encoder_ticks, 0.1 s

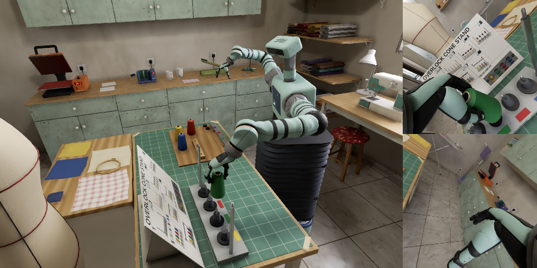R joints 140 116 -108 128 -130 103 -150, 400 -398 1142, 0 0 -100, 91 -42 0, 81, tips 13 -10 103, 18 89 104, 3 90 105. L joints 28 103 -20 69 120 -66 20, 473 658 1060, 0 -1 -100, -95 -32 0, 38, tips 13 -12 105, 20 -63 105, 6 -63 105. Torso joints 230. Base. Camera 488 1316 1607, 5 -88 -48, -100 -3 -4
3640,3366,824,3507,567,3218,339,81,13,-10,103,18,89,104,3,90,105,2365,3221,1819,2835,3412,1292,2281,38,13,-12,105,20,-63,105,6,-63,105,230,0,0,2048

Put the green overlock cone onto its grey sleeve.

3640,3368,825,3507,567,3219,338,81,13,-10,103,18,89,104,3,90,105,2442,3145,1820,2723,3372,1229,2223,24,14,-27,103,19,-57,104,5,-55,103,230,0,0,2048
